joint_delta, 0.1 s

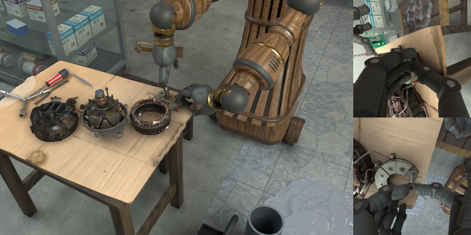R joints 8 -7 95 -7 -103 159, 492 -195 559, 0 -1 -100, -93 -36 0, 7, tips 0 -14 128, 23 83 143, 0 11 130, -23 90 139. L joints 36 -14 26 45 -81 -117, 513 -111 526, -29 -79 -54, 20 50 -84, 0, tips 0 7 144, 23 -4 145, 0 -7 147, -23 -7 147. Torso joints 583. Camera 1271 288 1242, -64 -37 -68, -48 88 -2

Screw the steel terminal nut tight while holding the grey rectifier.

R502501498502500566493t500502499i500499500m500495498r500495503 L503500493500503499500t500497499i500500500m500503499r500503499
